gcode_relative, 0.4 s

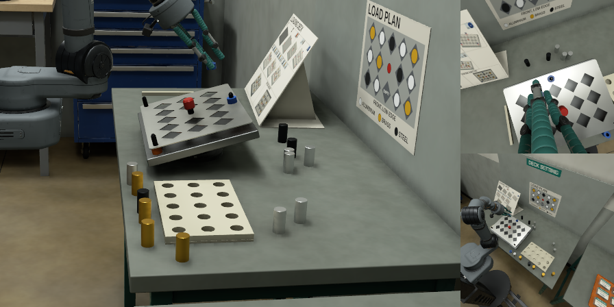R 539 120 1052, 64 -3 -77, 30 -91 29, 29. Base. Camera 224 -1792 1483, 18 93 -33, 98 -18 5

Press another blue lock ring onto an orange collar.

G91 G1 X-84.4 Y48.4 Z-8.4 A0.6 B-2.9 C-1.7 S14.5
